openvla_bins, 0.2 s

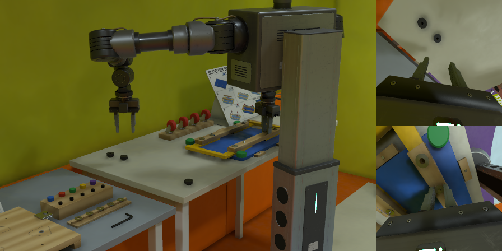R 349 21 2373, 1 96 28, 58 22 -78, 22. L -246 14 2081, 1 96 28, 100 0 -1, 49. Base. Camera 727, 0 -96 -28

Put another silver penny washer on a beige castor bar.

129 128 128 128 128 128 103 128 128 128 128 128 128 115 128 128 128
